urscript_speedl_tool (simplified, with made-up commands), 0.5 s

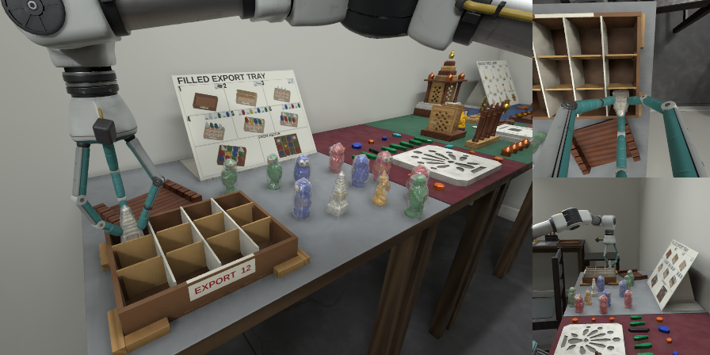R -227 251 377, 1 100 -1, -100 1 -2, 23, tips 0 -19 200, 15 9 200, -14 9 199. Base. Camera 320, 0 41 91, 100 1 0

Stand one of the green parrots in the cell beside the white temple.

speedl(in_tool([0.001, 0.000, -0.029, 0.00, 0.00, 0.00]), a=5)
rq_move(199)
set_thumb([0.000, -0.025, 0.003])
set_index([0.028, 0.019, 0.005])
set_middle([-0.029, 0.016, 0.005])
set_base([0.000, 0.000, 0.000])
